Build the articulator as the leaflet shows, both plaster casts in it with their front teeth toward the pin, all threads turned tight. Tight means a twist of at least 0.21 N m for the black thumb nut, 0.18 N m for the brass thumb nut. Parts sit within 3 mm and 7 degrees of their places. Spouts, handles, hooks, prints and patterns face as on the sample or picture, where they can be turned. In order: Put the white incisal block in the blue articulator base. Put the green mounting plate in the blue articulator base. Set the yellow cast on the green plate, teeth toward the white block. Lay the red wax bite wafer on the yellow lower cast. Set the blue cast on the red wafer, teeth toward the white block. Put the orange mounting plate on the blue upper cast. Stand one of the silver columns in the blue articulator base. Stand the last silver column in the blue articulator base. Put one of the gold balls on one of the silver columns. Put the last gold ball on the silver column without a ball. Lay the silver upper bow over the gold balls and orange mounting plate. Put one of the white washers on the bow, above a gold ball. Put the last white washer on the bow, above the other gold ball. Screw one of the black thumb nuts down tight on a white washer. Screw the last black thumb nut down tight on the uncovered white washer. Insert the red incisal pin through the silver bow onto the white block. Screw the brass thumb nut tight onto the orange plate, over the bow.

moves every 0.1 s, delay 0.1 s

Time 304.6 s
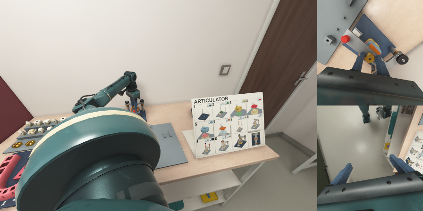C533 R597539240500600501450499587110e593498166 L457604406499600500436499577033e428563338 E560532

L500499500500446500500
L501499500500445500500
L500500500500446500500
L500500500500445500500e501502500
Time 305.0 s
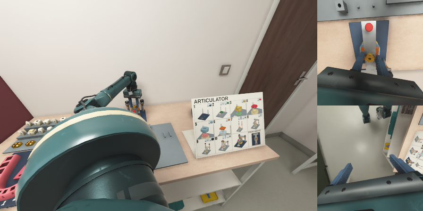C533 R597539240500600501450499587110e593498166 L457604406499600500400499499033e429564338 E560532

L500500500500445500500
L500499500500446500500
L500500500500446500500
L500500500500446500500e502504500
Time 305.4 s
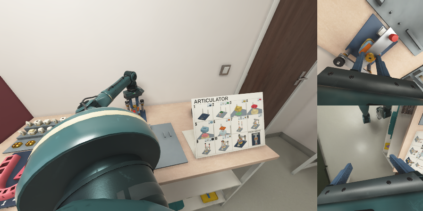C533 R597539240500600501450499587110e593498166 L457604406499600500430499428033e430566338 E560532

L500500500500446500500
L500500500500446500500
L500500500500446500500
L500500500500446500500e503505500
